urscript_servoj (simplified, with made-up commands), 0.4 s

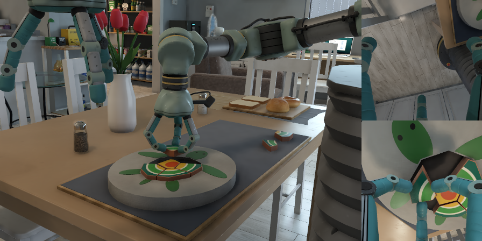R joints 74 24 -83 85 -139 106 103, 543 -112 62, 1 1 -100, -23 97 1, 33, tips 0 -24 131, 21 12 132, -22 13 132. L joints 108 42 -99 91 -114 114 -79, 530 252 277, 0 0 -100, 0 -100 0, 142, tips 0 82 147, 71 -41 147, -71 -41 147. Torso joints 335. Base. Camera 204 643 360, 38 -89 -26, -92 -40 2
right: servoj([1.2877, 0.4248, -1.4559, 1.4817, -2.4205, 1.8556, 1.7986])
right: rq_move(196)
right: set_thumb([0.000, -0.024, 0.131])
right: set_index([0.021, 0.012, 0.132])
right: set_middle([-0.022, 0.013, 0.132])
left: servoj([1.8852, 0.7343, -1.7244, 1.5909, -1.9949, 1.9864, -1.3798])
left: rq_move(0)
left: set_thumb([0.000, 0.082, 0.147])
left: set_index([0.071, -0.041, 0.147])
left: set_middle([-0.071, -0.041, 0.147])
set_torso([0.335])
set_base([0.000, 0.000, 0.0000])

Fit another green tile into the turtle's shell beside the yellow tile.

right: servoj([1.2619, 0.4209, -1.4603, 1.4641, -2.4284, 1.8282, 1.7917])
right: rq_move(222)
right: set_thumb([0.000, -0.020, 0.129])
right: set_index([0.016, 0.009, 0.130])
right: set_middle([-0.015, 0.009, 0.129])
set_base([0.000, 0.000, 0.0004])
